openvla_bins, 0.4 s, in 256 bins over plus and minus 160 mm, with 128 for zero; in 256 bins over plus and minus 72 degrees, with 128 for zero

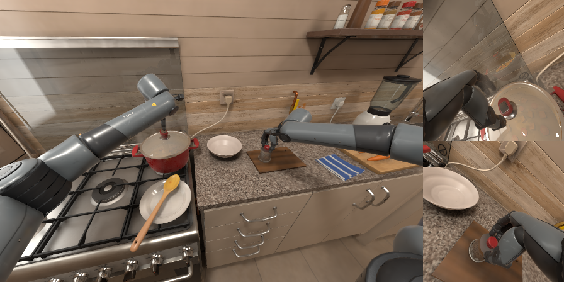R 286 30 714, 0 83 56, -18 -55 82, 35, tips 17 21 123, 26 73 125, 6 72 125, -13 40 66. L -228 -85 650, -6 76 64, 44 60 -67, 62, tips 17 -7 124, 27 -86 125, 6 -86 125, -16 -86 121. Base. Head -15 34. Camera 520, 0 -83 -56

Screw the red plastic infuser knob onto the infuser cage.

129 127 128 128 82 96 93 128 128 128 128 128 128 128 128 128 128 128 128 128 128 128 128 128 128 165 128 128 128 128 128 128 128 128 128 128 128 128 128 128 128 128 128
